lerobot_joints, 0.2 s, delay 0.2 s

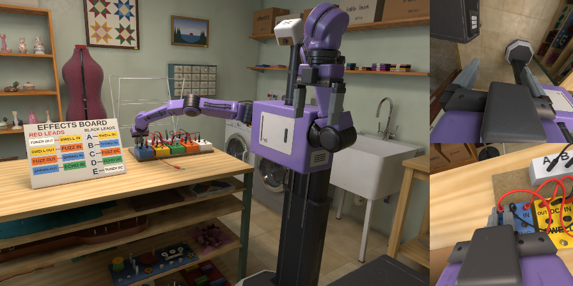R joints 102 24 -55 50 31 -41 61, 481 -800 963, -2 -67 -74, -100 3 0, 13. L joints 170 -20 -47 93 59 -115 -6, 383 395 1303, 0 0 -100, 0 -100 0, 94. Torso joints 774. Base. Camera 947 854 1413, -50 -82 -26, -86 51 3
{"right_j1.pos": 101.7, "right_j2.pos": 24.3, "right_j3.pos": -54.6, "right_j4.pos": 49.7, "right_j5.pos": 30.7, "right_j6.pos": -40.6, "right_j7.pos": 60.8, "right_grip.pos": 14, "left_j1.pos": 169.8, "left_j2.pos": -19.8, "left_j3.pos": -46.6, "left_j4.pos": 93.1, "left_j5.pos": 59.3, "left_j6.pos": -115.3, "left_j7.pos": -6.4, "left_grip.pos": 100, "t1.pos": 774.1, "forward.pos": 0.0, "left.pos": 0.0, "turn_left.pos": 0.0}

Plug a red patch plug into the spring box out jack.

{"right_j1.pos": 98.5, "right_j2.pos": 26.1, "right_j3.pos": -53.0, "right_j4.pos": 46.9, "right_j5.pos": 30.9, "right_j6.pos": -39.5, "right_j7.pos": 60.6, "right_grip.pos": 0, "left_j1.pos": 169.7, "left_j2.pos": -20.2, "left_j3.pos": -46.3, "left_j4.pos": 93.0, "left_j5.pos": 59.6, "left_j6.pos": -115.6, "left_j7.pos": -5.8, "left_grip.pos": 100, "t1.pos": 773.8, "forward.pos": -0.1, "left.pos": 0.0, "turn_left.pos": 0.0}
